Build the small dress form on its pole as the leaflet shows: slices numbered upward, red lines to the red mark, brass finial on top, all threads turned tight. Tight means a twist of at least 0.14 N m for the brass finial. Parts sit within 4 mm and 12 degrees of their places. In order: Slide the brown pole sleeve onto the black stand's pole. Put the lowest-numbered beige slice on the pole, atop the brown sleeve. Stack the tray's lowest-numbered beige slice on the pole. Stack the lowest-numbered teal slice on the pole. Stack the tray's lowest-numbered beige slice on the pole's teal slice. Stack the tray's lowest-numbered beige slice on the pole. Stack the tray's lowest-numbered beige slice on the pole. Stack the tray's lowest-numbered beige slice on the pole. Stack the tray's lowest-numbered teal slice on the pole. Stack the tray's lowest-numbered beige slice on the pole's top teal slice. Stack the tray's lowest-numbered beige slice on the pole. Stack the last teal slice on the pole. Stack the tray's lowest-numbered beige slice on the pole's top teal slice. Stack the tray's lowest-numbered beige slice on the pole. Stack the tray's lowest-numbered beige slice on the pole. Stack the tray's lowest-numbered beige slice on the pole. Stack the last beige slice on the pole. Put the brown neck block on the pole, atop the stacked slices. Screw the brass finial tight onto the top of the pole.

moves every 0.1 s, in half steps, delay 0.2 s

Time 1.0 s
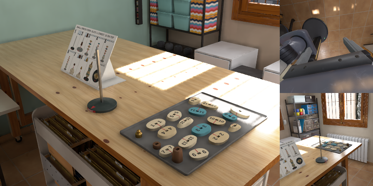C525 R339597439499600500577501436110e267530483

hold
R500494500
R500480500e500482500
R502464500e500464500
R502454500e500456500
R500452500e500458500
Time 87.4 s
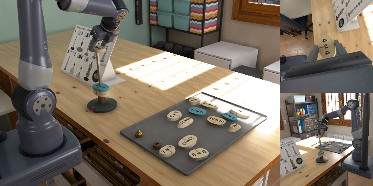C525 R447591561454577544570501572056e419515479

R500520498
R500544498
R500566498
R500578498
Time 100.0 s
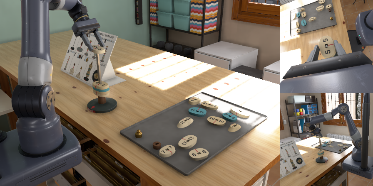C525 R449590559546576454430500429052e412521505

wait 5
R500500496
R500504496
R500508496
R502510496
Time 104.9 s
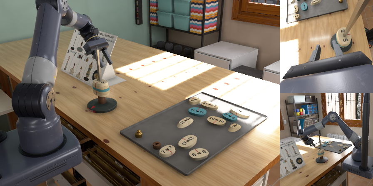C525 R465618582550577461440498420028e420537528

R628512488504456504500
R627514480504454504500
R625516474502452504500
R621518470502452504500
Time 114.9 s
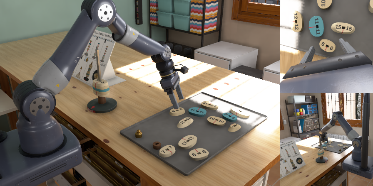C525 R535648536533592480452498412086e461543508

R496496498477552477500
R496498498481538481500
R496498498484524487500
R498498498490514494500
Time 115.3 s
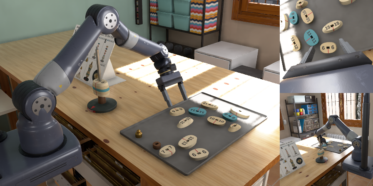C525 R534648535533580450417499444086e463553518

R498500498494508498500
hold
hold
hold
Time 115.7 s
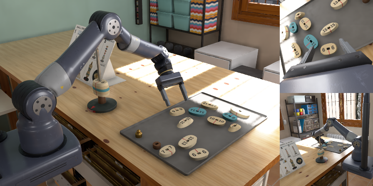C525 R534648535531575441412499452086e464557521

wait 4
R500516498
R500534498
R500542498
R500536498
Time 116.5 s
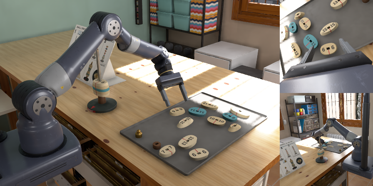C525 R534650535531575441412499452086e465559522

R498526498
R498516498500500500483
hold
hold
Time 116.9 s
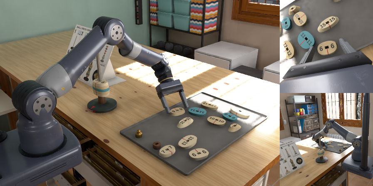C525 R534658535531574441412499452082e466563523

hold
R500498498
R500488498
R500474498
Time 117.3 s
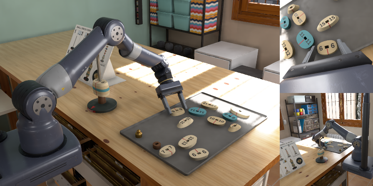C525 R534658535531574441412499452072e466563523

R500460498
R498450500502498500500
R488436502504488502500
R478422505508476504500
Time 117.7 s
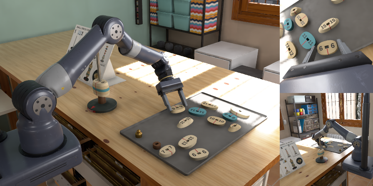C525 R534652535531575441412499452072e465558521

R458410511510464506500
R437404516512454510500
R423406519512448512500
R417412521508444512500
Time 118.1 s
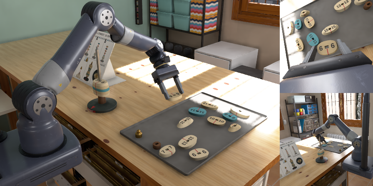C525 R527634538540579454425499434072e451538512

R415412523506440510500
R413414523504436508500
R411416525502434506500
R411416525502434502500
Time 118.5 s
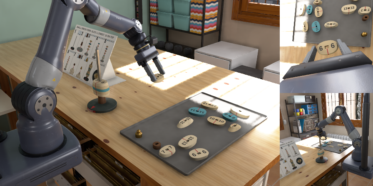C525 R509615543548585479461499408072e431521497

R409416527500434498500
R407420527500434496500
R403426529502436494500
R399430529504438490500
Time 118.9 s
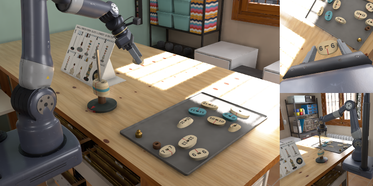C525 R487595550552585508517499401072e414514478

R393444530504442488500
R389458532506448488500
R403480529508458490500
R423500523506470494500
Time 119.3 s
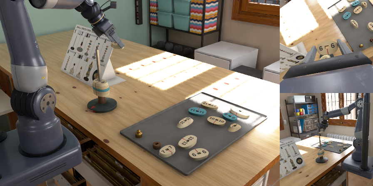C525 R466583556551580531554499416072e404514460

R447510518504480496500
R466510511504488498500
R482506505502494500500
R492506502500496500500
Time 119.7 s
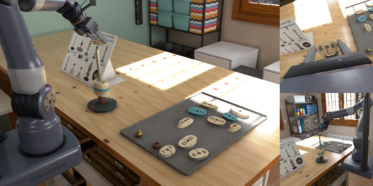C525 R450583560547576546570499429072e404514454

hold
R500500500
hold
hold
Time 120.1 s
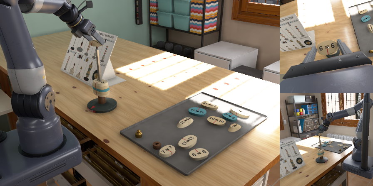C525 R449584561546576546572499430072e404514454

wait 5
R504500500
hold
R502500498
hold
hold
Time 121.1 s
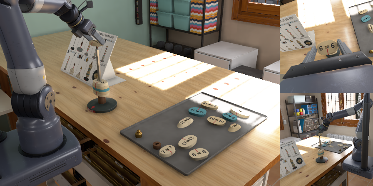C525 R449584561546576546572499430072e404514455

hold
R500504500
R500508500
R502510500
R502512500
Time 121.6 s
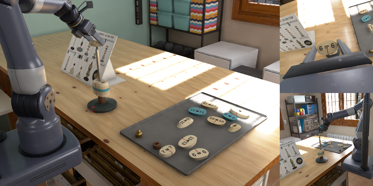C525 R449585561546576546572499430072e404514455

R500512498
R500510498
R500510498
R502512498
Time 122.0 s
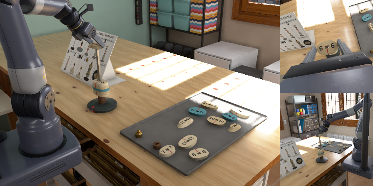C525 R449587561546576546572499430072e404514456

R502512500
R500510500
R500510498
R500510498
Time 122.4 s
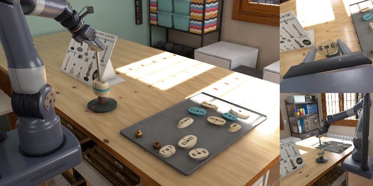C525 R449590561546576546572499430072e405514457

hold
R500502498
hold
hold
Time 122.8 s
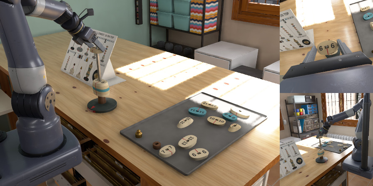C525 R449591561546576546572499430071e405514457

R502522498
R502550498
R500576500
R500588500
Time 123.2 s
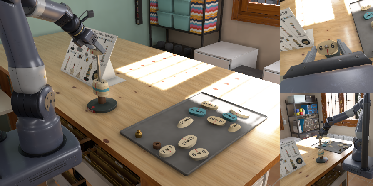C525 R449597561546576547572499430071e405514460

R500594498
R502592498
R502576498
R500560498
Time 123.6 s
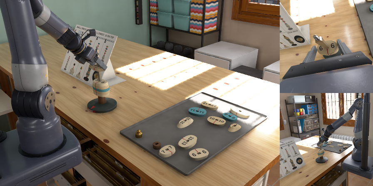C525 R449617561546576546572499430071e409514474

R500538496
R500524496
R500512498
R500506498
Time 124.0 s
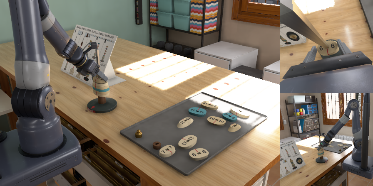C525 R449626561546576547572499430071e411515483

hold
hold
R500500500500500500500
hold
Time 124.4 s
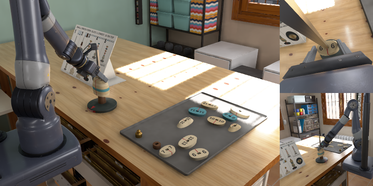C525 R449627561546575547572499430071e411515483

hold
R502500498
R500500498
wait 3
R500500500500500500515
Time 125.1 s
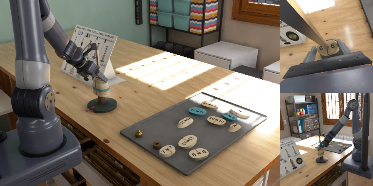C525 R449627561546575547572499430071e411515483

hold
hold
R502498498
hold
R498494496
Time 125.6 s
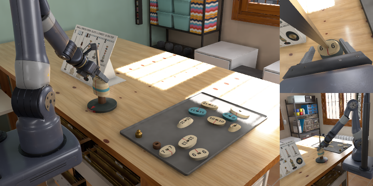C525 R449627561546575547572499430086e411515483

R494488492
R489480484
R479476473500500502500
R481478467498496504500
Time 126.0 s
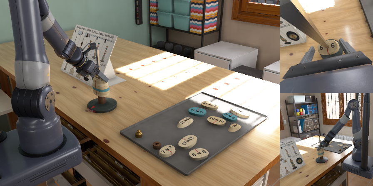C525 R448625560546575547572499430086e410514479

R493486462494494506490
R503494458490492508500
R507498456488488510500
R511500456488486512500
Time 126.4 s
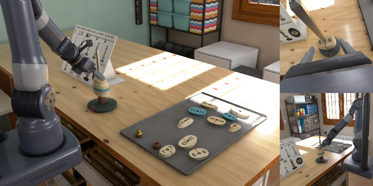C525 R445621552542578546574499433082e407513468

R515500456488486512500
R519502457486486510500
R524504455486484510500
R532504453484480509500
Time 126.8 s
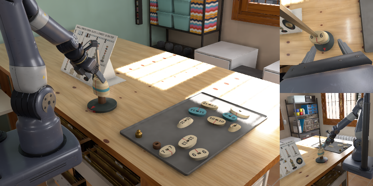C525 R448621543531585542580500440076e404514461

R540506447480476511500
R556510442476468513500
R576514437472460511500
R594522433472454509500
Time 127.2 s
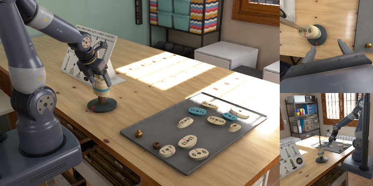C525 R455622532517592534589500454076e404513464

R604528431478448505500
R604532427486444502500
R601534421494444498500
R593534417504446498500
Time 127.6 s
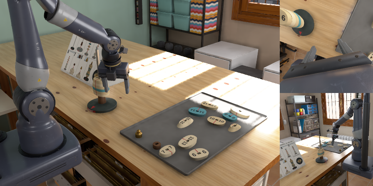C525 R476627518501598522599501489076e422515475

R585536411512446500500
R575536408522450505500
R571536402528452509500
R565536400532454515500
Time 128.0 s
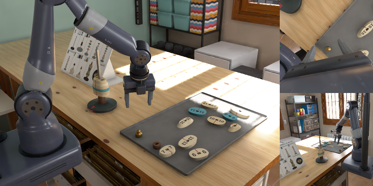C525 R495634500490596527596502529076e443521472

R559538398533458519500
R549536408531466519500
R537530425524474515500
R522522449516482513500
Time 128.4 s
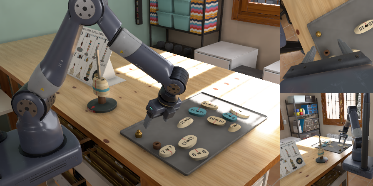C525 R509642478467584544581501558076e469538459

R513516466510490508500
R507510480504494504500
R502506492502498502500
R500504498
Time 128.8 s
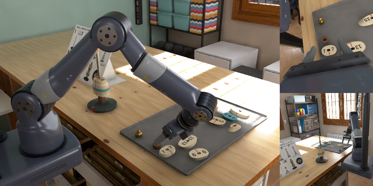C525 R514647468455575549574500568076e477548452

hold
hold
hold
hold
hold
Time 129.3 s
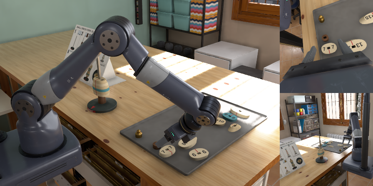C525 R515648467454574549573501568076e478549452

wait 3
R496498502
hold
hold
R498502500
R498514500
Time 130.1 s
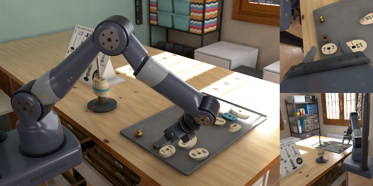C525 R514647467454574549573501568076e478549452

R498528500
R498534500
R498532500
R498522500
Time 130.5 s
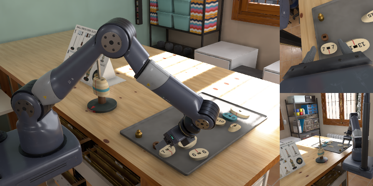C525 R514653467454574549573501568076e480552452

R498512500500500500484
R498506500
hold
hold
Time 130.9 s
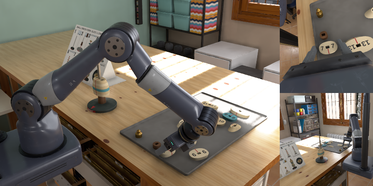C525 R514656467454574549573501568063e481554451

R498496502
R500486502
R500474502
R500462502
R498454506498500498500
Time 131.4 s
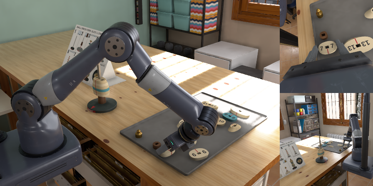C525 R514654467454574549573501568063e480552452

R487448526494506494500
R476444549486516490500
R464440571480524485500
R455436585477530483500
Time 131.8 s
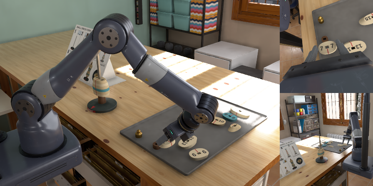C525 R513644471458577548576501565063e472541456

R449434590474534485500
R447436590474536487500
R445436588476540489500
R441436586478542491500
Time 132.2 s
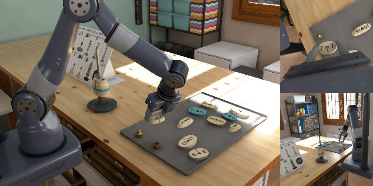C525 R503631490478590539589502545063e447522469

R437434586484546495500
R435434584490548498500
R433432580494548500500
R429430578500548502500
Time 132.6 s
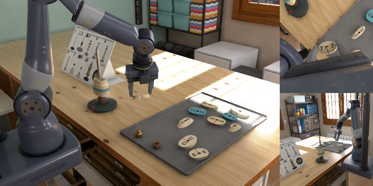C525 R490617509496596529599501513063e421514472

R428428574508548500500
R426424572516548499500
R428422570522546497500
R434422568524544493500
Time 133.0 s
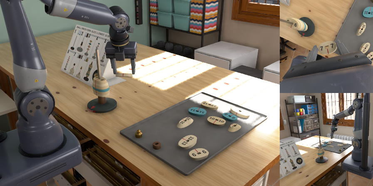C525 R474601526508595529597499477063e402514464

R440426570524540491500
R446434572524534489500
R455452575522530487500
R463470575520526487500
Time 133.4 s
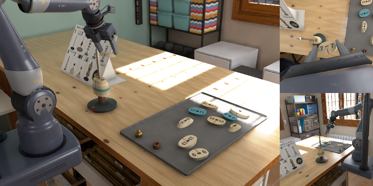C525 R460585541526588540585499447063e396516451

R468488569518518489500
R472504553514514490500
R481512533508510494500
R489514520506506496500
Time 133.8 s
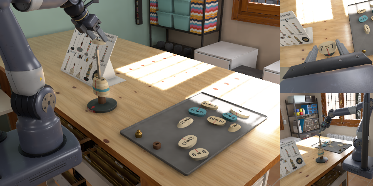C525 R451580558543578546574499432063e402515452

R496508510
R496504504
hold
hold
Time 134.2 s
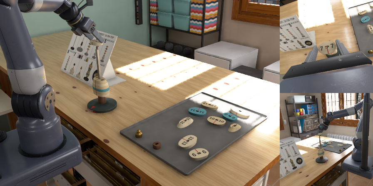C525 R449582561546576547572499430063e404514454

hold
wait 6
R504500498
hold
hold
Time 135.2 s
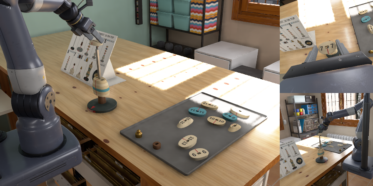C525 R449582561546576547572499430063e404514454

R500500498
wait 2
R500504500500502500500
R500508500
R500510500
R502510498
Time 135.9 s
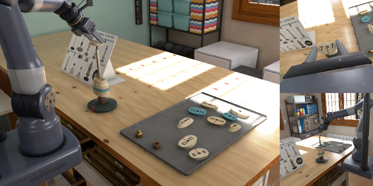C525 R449583561546576546571499430063e404514455

R502510498
R500510498
R500510498
R502512498
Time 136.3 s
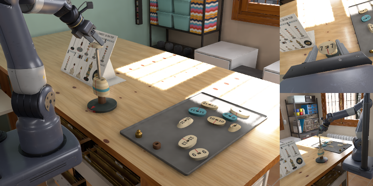C525 R449585561546576546571499430063e404514455

R502512500
R500510500
R500510498
R500510498
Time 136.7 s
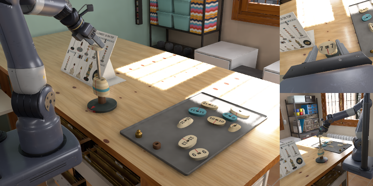C525 R449588561546576546571499430063e405514456

R502508498
hold
hold
R500520498
